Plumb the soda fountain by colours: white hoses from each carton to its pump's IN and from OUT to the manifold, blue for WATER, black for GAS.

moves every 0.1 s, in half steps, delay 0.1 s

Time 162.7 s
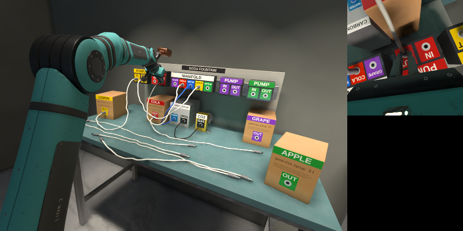C518 R484536533531560574413486547013

R509502518506500503500
R504500509501500504500
R500500500497500506500
R498498491495500507500
R499498494
R502498498499500506500
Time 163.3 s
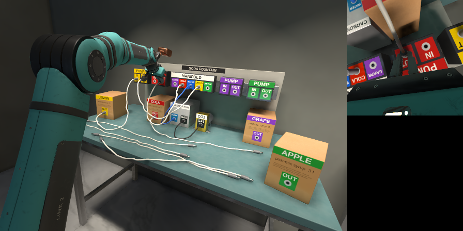C518 R484536533530561574413486547013

R504500501499500504500
hold
hold
hold
R500498498499500504513
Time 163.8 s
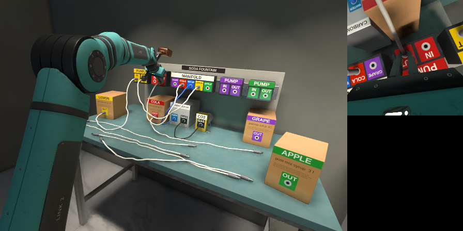C518 R484536533530561574413486547013

R499496496
R491486482
R481472468498500502500
R467446459494500499500
R455430467486500497500
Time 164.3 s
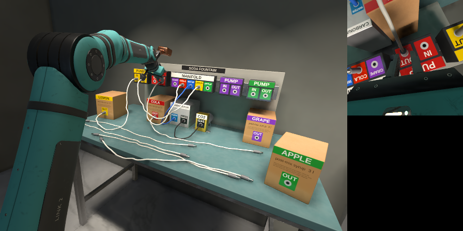C518 R482532529529562573413485547026

R450426505476500496500
R454428540469498494500
R463444556469498492500
R473458550475498493500
R485472526485498495500
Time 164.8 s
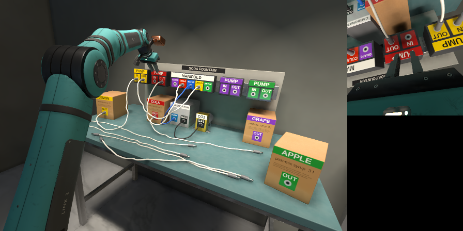C518 R473520535531574560412498548026

hold
R500492500498500500500
hold
hold
hold
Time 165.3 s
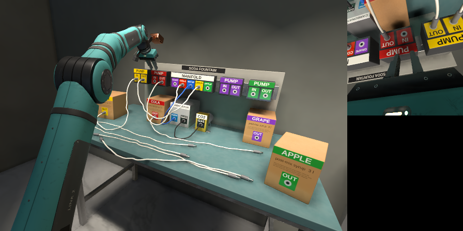C518 R472518537532575558412500548026

R517496483500504500500
R535494466502510500500
R562496440502518498500
R584498420504524499500
R604502401505530497500
